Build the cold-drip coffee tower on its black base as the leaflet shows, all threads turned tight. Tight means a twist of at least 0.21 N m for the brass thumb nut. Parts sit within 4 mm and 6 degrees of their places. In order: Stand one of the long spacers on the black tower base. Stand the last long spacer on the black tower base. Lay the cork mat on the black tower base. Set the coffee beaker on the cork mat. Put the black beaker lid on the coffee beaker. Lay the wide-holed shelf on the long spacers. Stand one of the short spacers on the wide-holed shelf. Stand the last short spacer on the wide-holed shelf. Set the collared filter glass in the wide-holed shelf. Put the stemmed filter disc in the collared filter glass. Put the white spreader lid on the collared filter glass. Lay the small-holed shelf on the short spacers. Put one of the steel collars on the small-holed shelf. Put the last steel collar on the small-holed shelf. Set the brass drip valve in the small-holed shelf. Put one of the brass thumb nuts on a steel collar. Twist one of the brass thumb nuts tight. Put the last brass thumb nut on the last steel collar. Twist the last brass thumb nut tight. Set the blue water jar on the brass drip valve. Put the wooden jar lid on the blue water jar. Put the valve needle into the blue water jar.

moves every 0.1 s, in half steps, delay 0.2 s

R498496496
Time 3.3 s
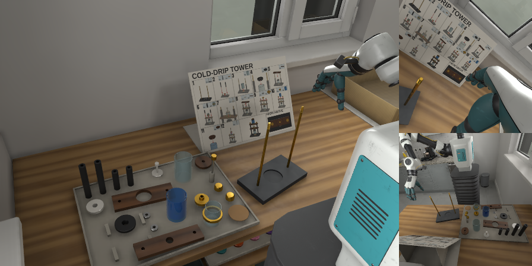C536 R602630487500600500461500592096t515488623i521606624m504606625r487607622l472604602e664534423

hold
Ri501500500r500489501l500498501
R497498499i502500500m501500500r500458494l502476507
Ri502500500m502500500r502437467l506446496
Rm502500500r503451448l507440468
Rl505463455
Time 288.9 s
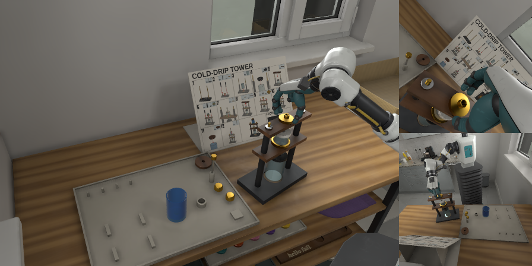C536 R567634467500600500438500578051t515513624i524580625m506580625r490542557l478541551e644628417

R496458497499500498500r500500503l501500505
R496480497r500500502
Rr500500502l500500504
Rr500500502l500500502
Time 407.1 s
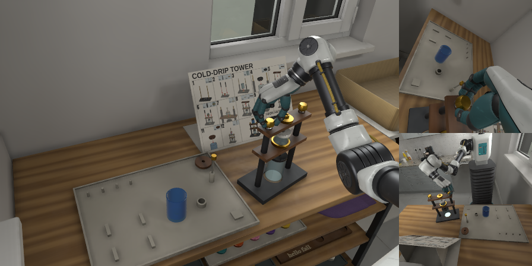C536 R553633456500600499401500490021t515529624i523565625m506564625r490540560l479539554e591618391

R497496495502522499500m500495499r500501498l500501499
R497496495502548499500
R498496496502582499500
R498496496500606500500t502511497r499501499l500501499
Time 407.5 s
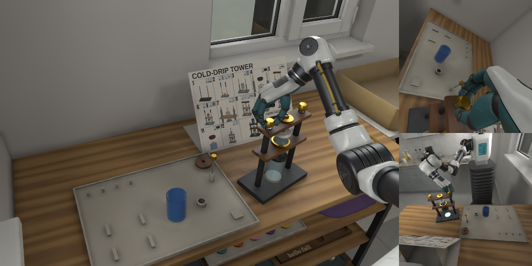C536 R552633456500600500400500494021t515528624i524564625m506564625r490541557l479541552e592619391

R498496496500618500500
R496496497500620500500
R496496497502618499500
R498496496502616499500
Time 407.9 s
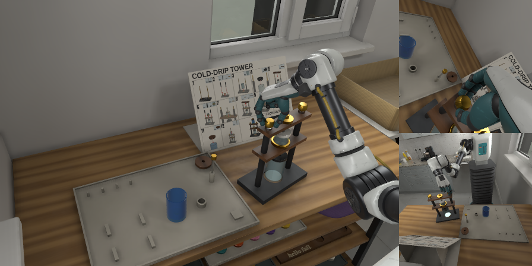C536 R552633455500600499416501555021t514529624i524564625m506565625r490543556l478542551e595631383

R498496496502616499500
R499496498499618498500
R498496496498620496500
R498496496498624496500t504511497
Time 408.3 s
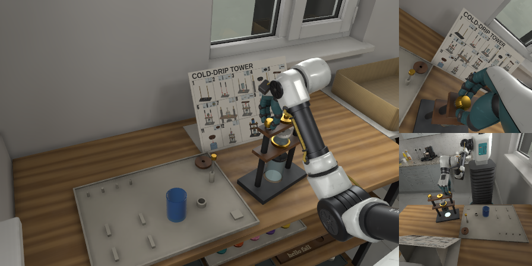C536 R552634455499600500479500598021t514528624i524564625m506565626r490543556l478542551e579637376

R500496496500620496500
R501496497500476500500t506511497m500493497
hold
hold
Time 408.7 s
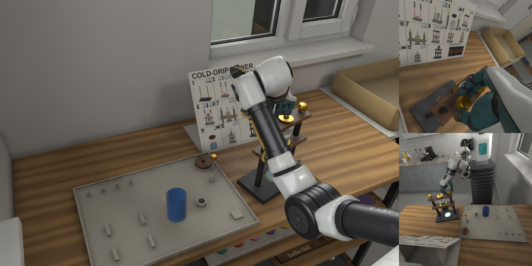C536 R552634456499600500556501583021t512529624i524564625m506565626r490543556l478542551e561632374

Rm500496498
R495496498t499511498i499495499
R495496498502496499500t499508498i499497499m500497499
R496496497502476499500t500502500i500499500m500499500
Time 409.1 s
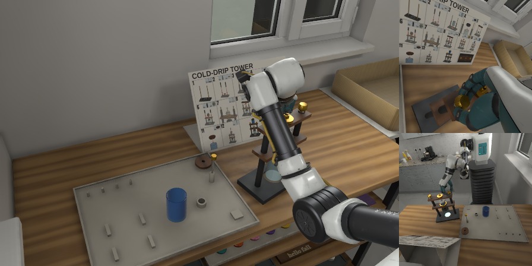C536 R553634455499600499529501596021t518529624i524565625m506563625r490543556l478542551e567635374

R498496496501452497500t501498500i500502500m500501500
R496494497501426497500t501496500i500504500m500503500
R497494499500410500500t500496500i500505500m500503500
R499494498500402500500i500503500
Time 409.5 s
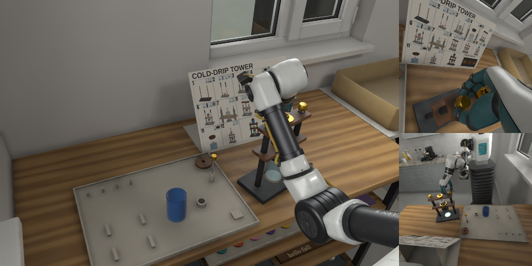C536 R552633456500600500514500599023t518528624i524566625m506565625r490543556l478542551e570636374

R501494497500400500500t499498500m500504500r500500503l501498502
R500496496500400500500i500501500
R500496496499402503500t498499500r500499503l501497503
R500496496499416503500t498499500r501497504l500499505
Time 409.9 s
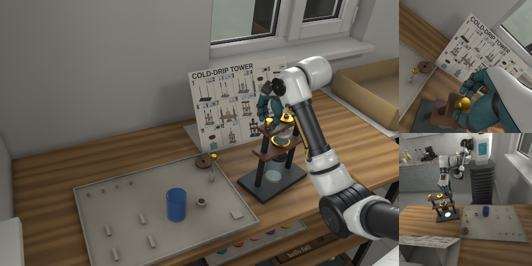C536 R552633456501600500453500588030t518524624i523570625m506569625r490543557l478541551e585636379

R501496497499436503500r500498504
R499496498501464502500r500499504
Rl501500502
R500496496r500500502
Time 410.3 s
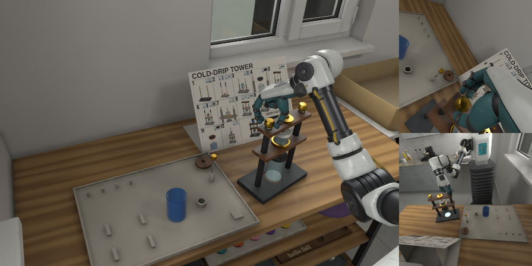C536 R552633456500600500413500549033t516523624i524571625m506571625r490540562l478539557e595630384

Rt499500500r500500502l501500502
Rt499501500m500499500r500500502l500500501
R501496497t499512500i500489500m500488500
R503496496
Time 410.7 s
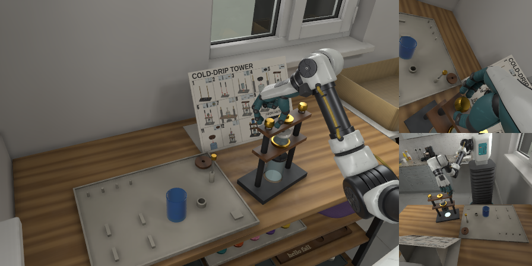C536 R552633456500600501410500544033t516523624i524571625m506571625r490540565l479539559e596629385

R503498496499500498500t500502500i500489500m500490500
R501504497t501507498i499500499m500498498r500500499
R501506497500510500500t502518494i498495497m499493495r500500497l500501498
R500504496500524500500t503529490i498491496m499490494l501500497
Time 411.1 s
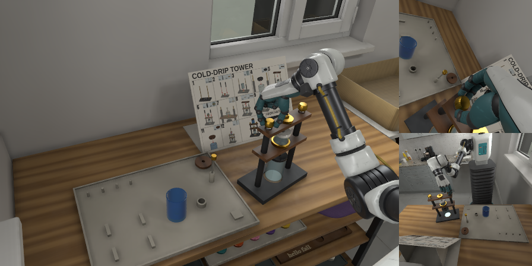C536 R552633456500600501410500544022t515527625i524564626m506564627r490540566l479539559e596629385

R500500496500536500500t503528489i498489496r500500497l501501497
R499500498500542500500t504527490i498487496m500486494r500500497l501501498
R499500498500544500500t506527490m500485494r500500497l501500498
R499500498500542500500r500500497l500500498
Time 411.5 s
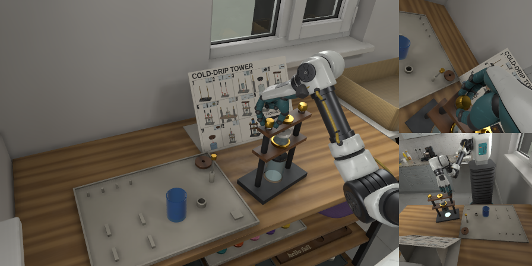C536 R552634455500600500416500555020t513529624i524564625m506565625r490540563l479539557e596631383

R499500498500532500500t507527490l500500498
Rr500501497l500500498
hold
Rt509527490l500501498
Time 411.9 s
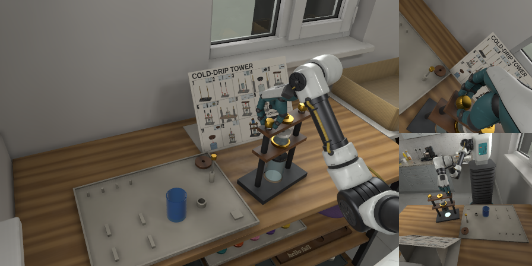C536 R552634455500600500433500574019t511530624i524563625m507565625r490540559l479540554e593634380

hold
R500500500499506498500t510527490r500501499
R500500500499520498500
R499500498502534499500
R501500497502542499500r499501499l500501499
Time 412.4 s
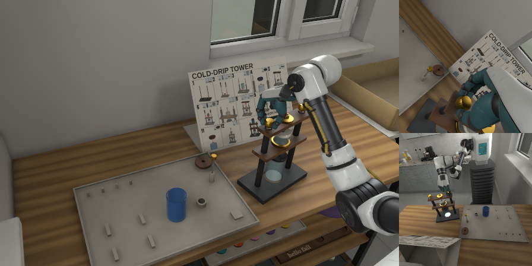C536 R552634455500600500435500576019t512530624i524562625m507564625r490541557l478541552e592635380

R501500497500542500500
R501498497499542498500
R501498497499540498500
R501498497500528500500
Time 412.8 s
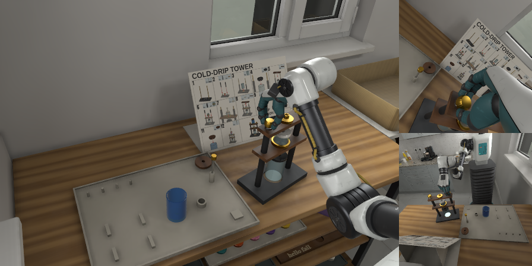C536 R552634455500600500455499589019t513529624i524562625m507564625r490542556l478542551e586637378

Rt510528489r500501500
hold
hold
R501498497499512498500
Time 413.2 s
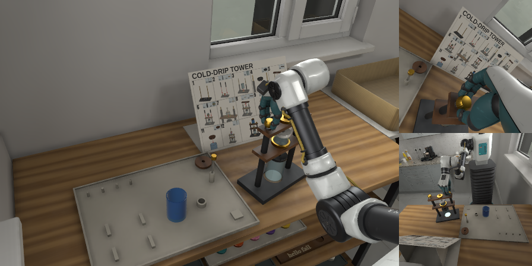C536 R552634455500600500472500596019t512530624i524562625m507564625r490542556l478542551e581638377

R501498497499520498500t512527490
R499498498502518499500
hold
R501498497500504500500
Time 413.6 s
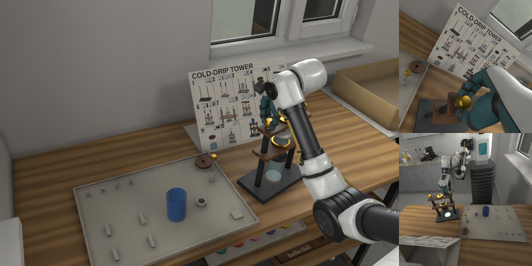C536 R552634455500600500479500598019t513530624i524563625m507564625r490543556l478542551e579637376

hold
hold
R501498497500486500500t512528489
R501498497500472500500
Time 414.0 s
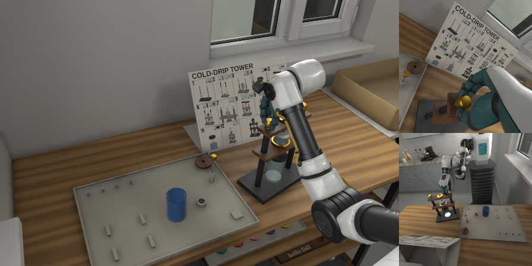C536 R552634455500600500481500598019t513529624i524563625m507564625r490543556l478542551e579638376

R501498497500462500500
R499498498500462500500
R498498496500462500500
R498496496500464500500
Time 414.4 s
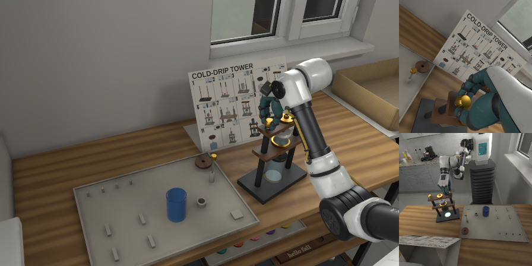C536 R553634455500600500465500594019t517529624i524563625m507564625r490543556l478542551e583637377

R498496496500476500500t504527489i498486495
hold
R496496495500498500500t501527490m499489495
hold
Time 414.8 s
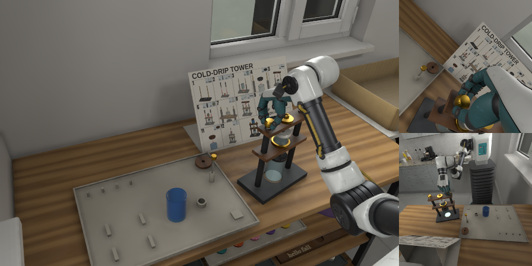C536 R553634456500600500444500583018t521530624i524564625m506562624r490543556l478542551e589636379

Rt500526490
Rt500514496i499493498m500494498
R497494495t501500500i501500500m501500500
Rt501498500i500502500m501502500
R497492495t501496500i500504500m500504500
R498484496t499491500i500509500m500509500r500499502l500499501
R498468496t497492500i499508500m500510500r500497503l501497503
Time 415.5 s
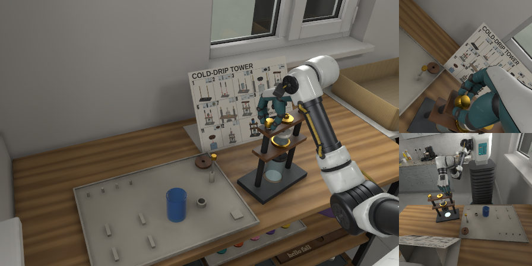C536 R553634456500600500444500583022t520528624i525566625m506564625r490543556l478542551e589636379

R499454498t496495500i499504500m501507500r500498506l500499504
R499442498501500502500t496499500m501502500r500499504l500499503
R499448498l501499505
R501468497m500499500r500500502
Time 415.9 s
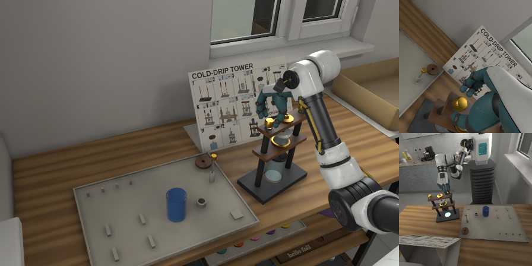C536 R552629455500600500444500583039t518520624i524574625m506574625r490540559l478540553e588633381

Rr500500502l501500504
Rr500500502l500500502
Rr500500502
Rr500500502
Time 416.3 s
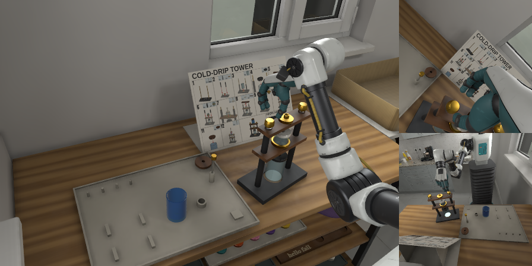C536 R553623455500600500444500583038t516520624i524573625m506574625r490540563l479539559e587630383

hold
Rr500500501
Rt499500500
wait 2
R479508488500492500500t500488500i500512500m500512500
R456522477500482500500t500482500i500518500m500518500
R430536465500470500500t500485500
R416544458500464500500
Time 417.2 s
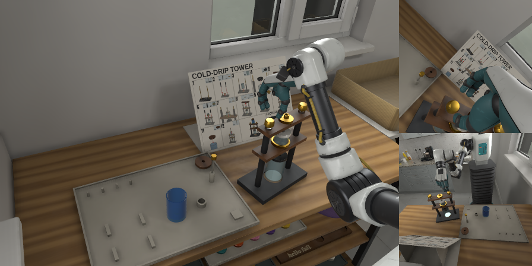C536 R552623455500600500443500582044t515517625i524576625m506576625r490540566l478539560e586630383

R405550454500460500500
R402552452500460500500
R403552451500460500500
R403552451500460500500
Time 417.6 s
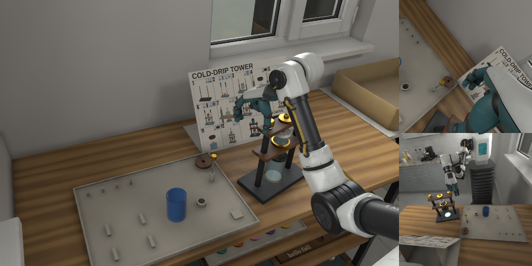C536 R536632448500600500426500567073t515503624i524591625m506591625r490540566l478539560e577635377

R404552453500460500500
R404550453500460500500
R402552453501458502500
R402552452501458502500
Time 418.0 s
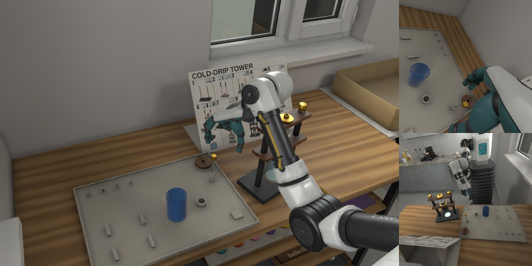C536 R518643439500600500411500545074t515502624i524591625m506591625r490540566l478539560e564638370

R404556453501460502500
R412560455500460500500
R430570465500464500500
R450574475501470502500
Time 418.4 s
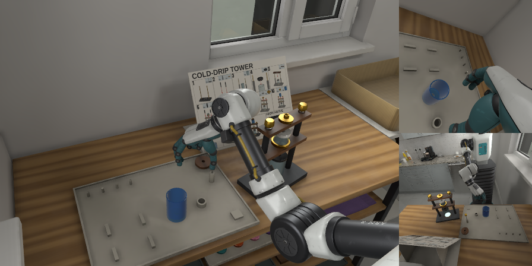C536 R499654430500600500402500518074t515502624i524591625m506591625r490540566l478539560e553637363

R473568486501482502500
R489552492
R498528496
hold
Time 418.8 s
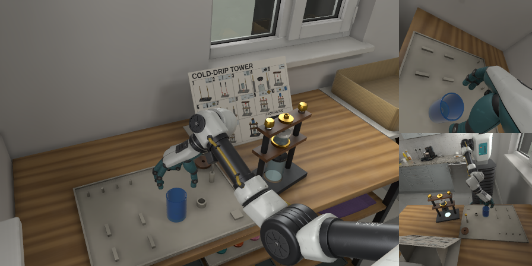C536 R488668425500600499400500498074t515502624i524591625m506591625r490540566l478539560e549636361

hold
hold
R501500497
R501504497502500499500
R501508497
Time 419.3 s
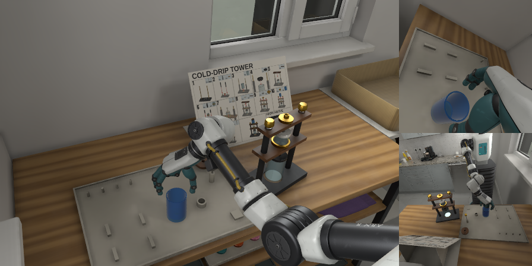C536 R488672425500600500400500497074t515502624i524591625m506591625r490540566l478539560e549636361

R498510496
R498510496
R499510498
R501508497
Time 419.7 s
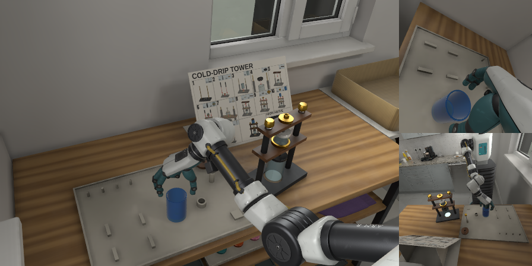C536 R488674425500600500400500497074t515502624i524591625m506591625r490540566l478539560e549637360

R501508497
R501508497
R499508498
R499508498
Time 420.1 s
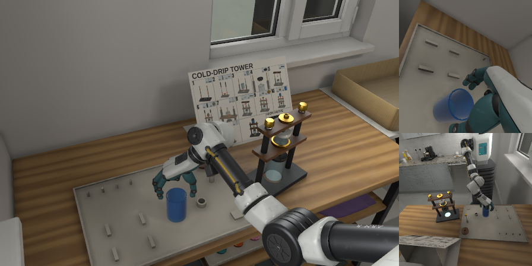C536 R488677425500600500400500497074t515502624i524591625m506591625r490540566l478539560e550637360

R499508498
R499508498
R500508496
R500508496
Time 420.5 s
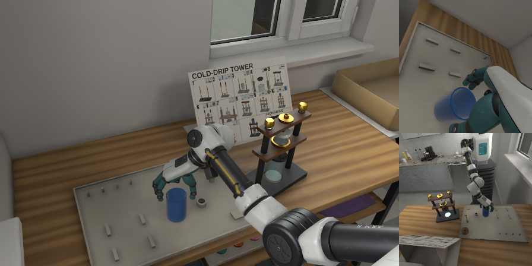C536 R488679425500600500400500497074t515502624i524591625m506591625r490540566l478539560e550637360

hold
hold
R499496498
Rt500509500i500490500m500490500
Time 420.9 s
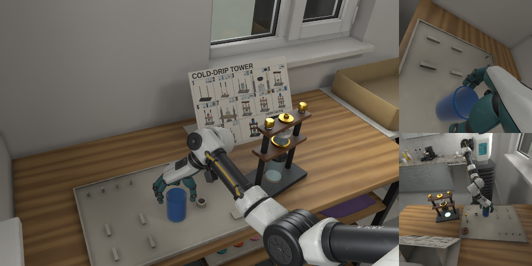C536 R488681425500600500400500497074t515502624i524591625m506591625r490540566l478539560e550638360

Rt500512500i500487500m500488500
Rt500511500i500488500m500488500
Rt500503500i500495500m500495500
Ri500499500m500499500
Rt501509499i499497500m500498499r500500498l501501498
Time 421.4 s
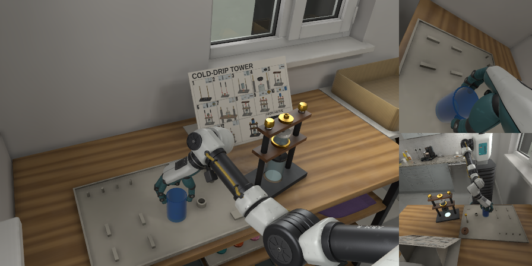C536 R488681425500600500400500497055t515511625i524581625m506581625r490540566l478539560e550638360

Rt501515499i499494500m500495499r500500497
Rr500500497l501500497
Rt501515498i499491499m500492499r500500497l500500497
Rr500500497
Rr500500497l500500498
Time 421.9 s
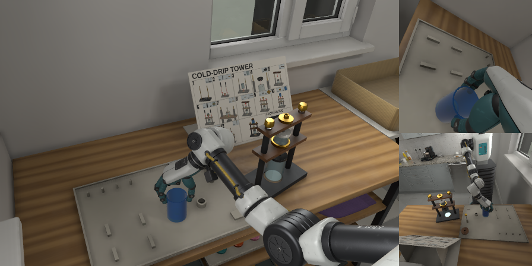C536 R488681425500600500400500497054t515512625i524581626m506581625r490540563l479539557e550638360

Rr500501497l501501498
hold
Rr500501497l500501498
R499480498500502500500
R499460498500504500500
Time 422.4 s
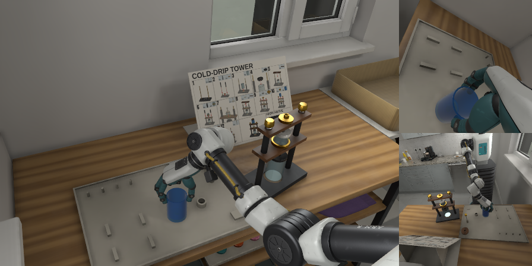C536 R488681425500600500400500497053t515512624i524580625m506580625r490541559l479541553e550638360

R499428498502510499500t500516498i500492499r500501499l500501499
R500404496500518500500
R497386495500524500500
R498380496500528500500r499501499l500500499
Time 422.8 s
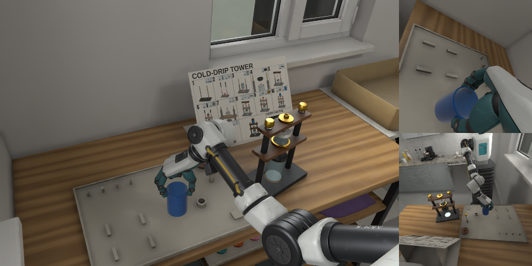C536 R488672425500600501400500502053t515512624i524580625m506580625r490542557l478541552e550637359

R499378498500528500500
R499378498499528498500
R499376498499528498500
R501376497500528500500
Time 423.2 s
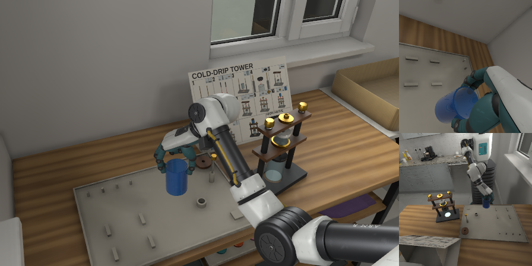C536 R488650425500600500402500520053t514512624i524580625m507580625r490543556l478542551e545635358

R516382506500528500500
R533388513500528500500
R558404528499524498500
R578424538500516500500
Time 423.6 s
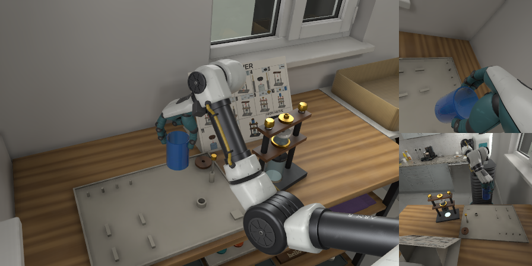C536 R489630426500600500407500536053t514512624i524580625m507580625r490543556l478542551e539626361

R593450547500508500500t502515498
R601468549
R605480552
R605482552
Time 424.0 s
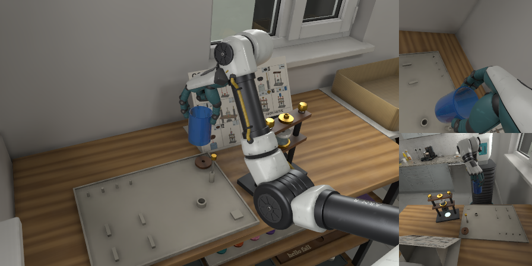C536 R505614434500600500412500548053t515512624i524580625m507580625r490543556l478542551e545621371

R605482549
R604482550
R605482552
R605484552
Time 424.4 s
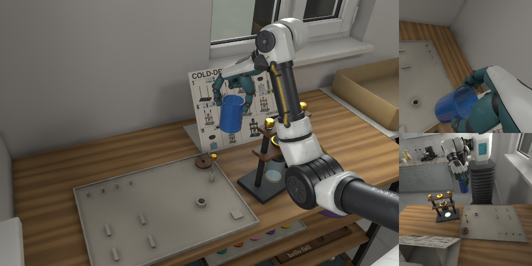C536 R526612445500600500412500548053t515512624i524580625m507580625r490543556l478542551e562621383

R604484550
R604484550
R601482549
R598484547
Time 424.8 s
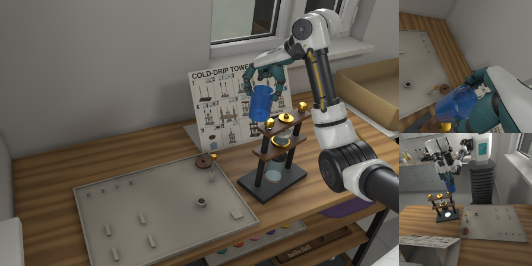C536 R546609456500600500412500548053t515512624i524580625m507580625r490543556l478542551e581617391

R581486539
R563488530502502499500
R536490516
R515492504
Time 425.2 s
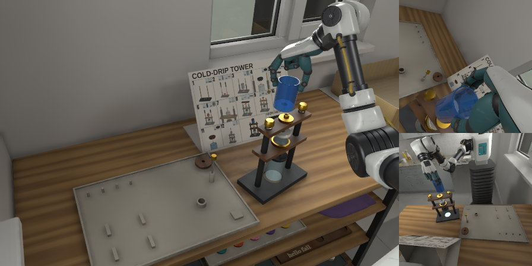C536 R564607465500600500412500548053t515512624i524580625m507580625r490543556l478542551e595609395

hold
hold
R500496496
R499502498
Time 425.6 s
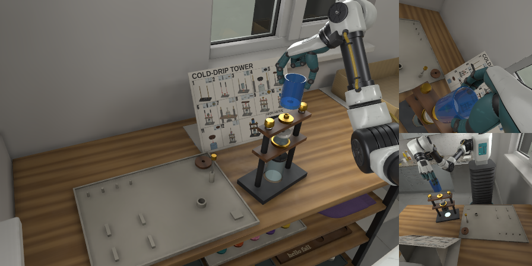C536 R567607467500600500412500548053t515512624i524580625m507580625r490543556l478542551e597607396

R499518498502498499500
R496532497504498498500
R496536497
R498526496
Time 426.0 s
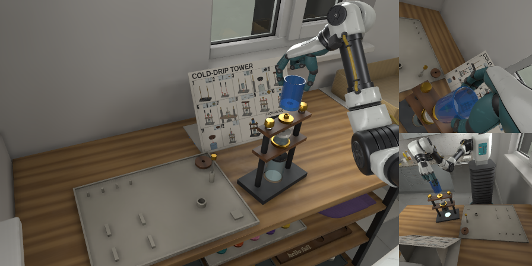C536 R567609467500600501412500548053t515512624i524580625m507580625r490543556l478542551e597608395

R500512496
hold
hold
hold
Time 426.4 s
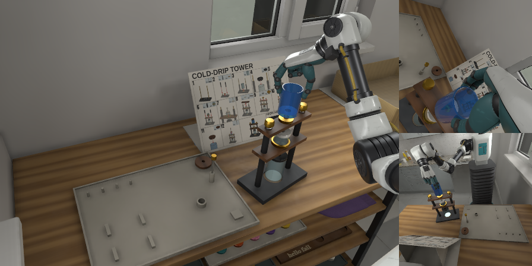C536 R567614467501600502412500548053t515512624i524580625m507580625r490543556l478542551e599612394

R499498498
R499504498501500502500
R499508498
R500508496
R500506496
R500506496
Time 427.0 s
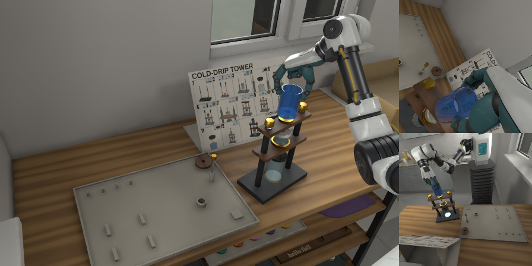C536 R567616467500600502412499548053t515512624i524580625m507580625r490543556l478542551e600613393

R498508496
R498508496
hold
hold
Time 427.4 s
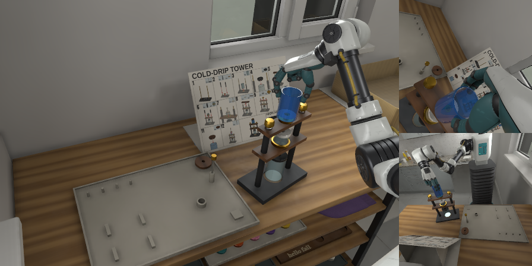C536 R567618467500600502412499548053t515512624i524580625m507580625r490543556l478542551e601615392

Rt500513499i499493499m500494498
Rt500505500i499497500m500497500
Rt500499500i500501500m500501500
R501494497t500497500i500503500m500503500
R501486497t500496500i500505500m500505500
R501476497t500490500i500511500m500511500r500499504l500499503
